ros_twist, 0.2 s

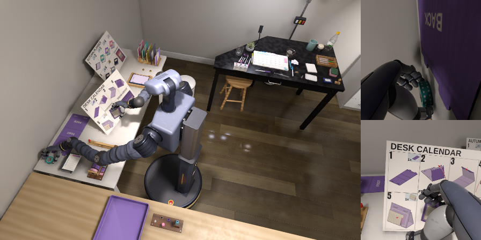R 473 1 957, 28 47 -84, 95 -26 17, 68, tips 15 5 125, 21 88 126, 4 88 125, -13 89 121, -27 90 109. L 728 461 796, 7 82 -57, -100 2 -9, 47, tips 15 -16 124, 21 -78 126, 4 -77 125, -12 -77 122, -28 -80 109. Base. Camera -326 683 2264, 23 -53 -81, -89 -46 4

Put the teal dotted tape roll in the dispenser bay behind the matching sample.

right_twist: {linear: {x: 0.000, y: 0.000, z: 0.000}, angular: {x: 0.00, y: 0.00, z: 0.00}}
right_gripper: {position: 0.068}
right_thumb: {thumb_x: 0.000, thumb_y: 0.000, thumb_z: 0.000}
right_index: {index_x: 0.000, index_y: 0.000, index_z: 0.000}
right_middle: {middle_x: 0.000, middle_y: 0.000, middle_z: 0.000}
right_ring: {ring_x: 0.000, ring_y: 0.000, ring_z: 0.000}
right_little: {little_x: 0.000, little_y: 0.000, little_z: 0.000}
left_twist: {linear: {x: 0.000, y: 0.000, z: 0.000}, angular: {x: 0.00, y: 0.00, z: 0.00}}
left_gripper: {position: 0.028}
left_thumb: {thumb_x: 0.008, thumb_y: -0.092, thumb_z: -0.023}
left_index: {index_x: 0.000, index_y: 0.048, index_z: -0.013}
left_middle: {middle_x: 0.000, middle_y: 0.027, middle_z: -0.008}
left_ring: {ring_x: 0.000, ring_y: 0.024, ring_z: 0.000}
left_little: {little_x: 0.000, little_y: 0.026, little_z: 0.000}
cmd_vel: {linear: {x: 0.000, y: 0.000}, angular: {z: 0.00}}
